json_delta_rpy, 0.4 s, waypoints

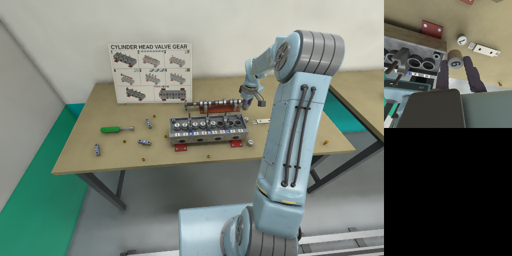R 592 -124 131, -1 0 -100, 49 -87 0, 27. Base. Camera 17 178 672, 64 -5 -76, -8 -100 0

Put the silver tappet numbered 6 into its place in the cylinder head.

{"arm": {"position": {"x": -31.6, "y": 50.9, "z": 35.3}, "rotation": {"roll": 0.2, "pitch": -0.2, "yaw": 25.0}, "grip": 0.24}}
